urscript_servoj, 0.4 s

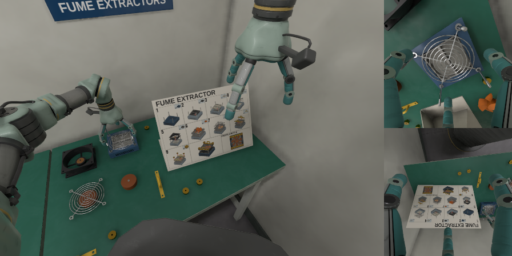R joints 117 20 -85 92 -109 128 121, 449 -56 432, 0 0 -100, 0 100 0, 142, tips 0 -82 147, 71 41 147, -71 41 147. L joints 76 45 -85 57 -124 96 15, 591 429 85, 1 -1 -100, 85 53 0, 130, tips 0 73 147, 63 -36 147, -63 -36 146. Torso joints 391. Base. Head 9 44. Camera 108 15 649, 71 12 -70, 16 -99 0
servoj([2.0433, 0.3473, -1.4827, 1.6108, -1.9090, 2.2375, 2.1087]) # right
rq_move(0) # right
set_thumb([0.000, -0.082, 0.147]) # right
set_index([0.071, 0.041, 0.147]) # right
set_middle([-0.071, 0.041, 0.147]) # right
servoj([1.3333, 0.7936, -1.4860, 0.9992, -2.1676, 1.6751, 0.2588]) # left
rq_move(22) # left
set_thumb([0.000, 0.073, 0.147]) # left
set_index([0.063, -0.036, 0.147]) # left
set_middle([-0.063, -0.036, 0.146]) # left
set_torso([0.391])
set_base([0.000, 0.000, 0.0000])
set_head([0.1639, 0.7693])

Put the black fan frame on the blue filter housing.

servoj([1.3919, 0.8108, -1.5037, 1.0354, -2.1733, 1.7367, 0.2505]) # left
set_middle([-0.064, -0.036, 0.146]) # left
set_base([0.000, 0.000, -0.0002])
